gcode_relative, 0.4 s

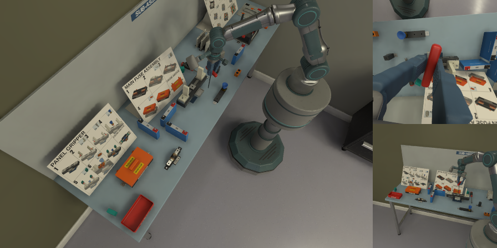R 399 446 314, 0 -1 -100, 7 100 -1, 17. Base. Camera -131 1174 1334, 32 -35 -88, -66 -75 6

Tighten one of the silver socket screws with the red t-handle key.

G91 G1 X29.7 Y99.3 Z-15.0 A0.1 B-0.5 C21.8 S0.0
